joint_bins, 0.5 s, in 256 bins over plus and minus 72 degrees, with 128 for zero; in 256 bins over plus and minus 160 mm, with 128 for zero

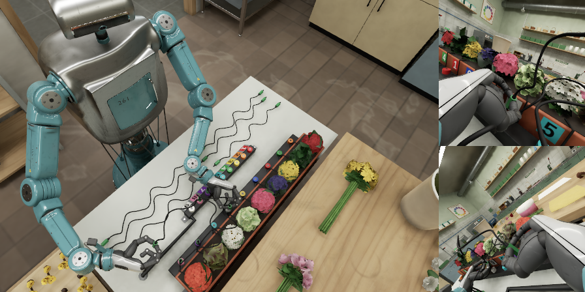R joints 35 43 -17 67 128 -52 1, 588 -296 1027, 8 99 -12, 100 -8 0, 2, tips 18 34 106, 18 57 108, 7 45 63. L joints 60 -2 -83 56 -27 -63 166, 673 -29 927, 78 -48 -41, -58 -80 -17, 1, tips 17 -36 106, 19 -58 109, 6 -45 62. Torso joints 336. Base. Camera 808 -325 1945, -30 40 -87, 74 67 5

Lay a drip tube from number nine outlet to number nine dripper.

128 128 128 128 128 128 128 0 128 128 128 128 128 128 128 128 128 126 130 135 133 138 130 127 0 127 129 129 128 127 128 128 128 128 128 128 128 128
